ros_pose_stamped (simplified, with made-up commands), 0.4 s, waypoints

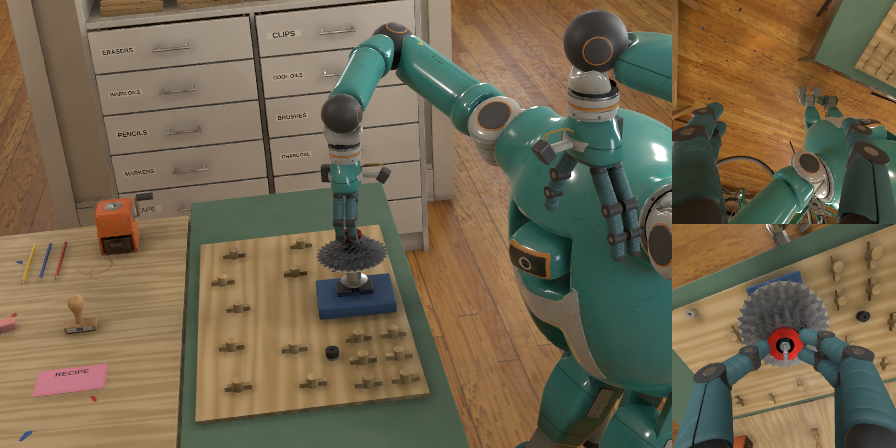R 340 -331 171, 1 2 -100, 57 82 2, 30, tips 0 -24 145, 12 24 146, -12 22 146. L 302 319 470, 0 0 -100, 0 -100 0, 126, tips 0 75 145, 12 -74 147, -12 -74 147. Base. Camera 1024 1226 1092, -34 -81 -47, -90 42 -7
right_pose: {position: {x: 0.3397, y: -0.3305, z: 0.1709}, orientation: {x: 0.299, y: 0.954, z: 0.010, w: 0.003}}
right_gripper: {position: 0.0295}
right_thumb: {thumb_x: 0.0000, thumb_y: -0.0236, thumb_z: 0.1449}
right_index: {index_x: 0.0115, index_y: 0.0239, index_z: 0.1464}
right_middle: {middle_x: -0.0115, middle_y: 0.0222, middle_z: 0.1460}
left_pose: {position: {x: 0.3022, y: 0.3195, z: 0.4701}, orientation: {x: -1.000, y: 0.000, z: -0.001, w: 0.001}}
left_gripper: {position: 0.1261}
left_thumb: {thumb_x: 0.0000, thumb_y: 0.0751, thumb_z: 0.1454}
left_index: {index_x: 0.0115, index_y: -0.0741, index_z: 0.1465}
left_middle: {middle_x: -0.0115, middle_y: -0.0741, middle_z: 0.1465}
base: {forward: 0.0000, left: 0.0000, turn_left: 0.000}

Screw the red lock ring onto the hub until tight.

right_pose: {position: {x: 0.3382, y: -0.3292, z: 0.1719}, orientation: {x: 0.708, y: 0.707, z: 0.009, w: 0.006}}
right_gripper: {position: 0.0147}
right_thumb: {thumb_x: 0.0000, thumb_y: 0.0020, thumb_z: 0.1341}
right_index: {index_x: 0.0115, index_y: 0.0021, index_z: 0.1386}
right_middle: {middle_x: -0.0115, middle_y: 0.0039, middle_z: 0.1394}
left_pose: {position: {x: 0.3022, y: 0.3198, z: 0.4700}, orientation: {x: -1.000, y: 0.000, z: -0.001, w: 0.001}}
base: {forward: 0.0000, left: -0.0002, turn_left: 0.000}
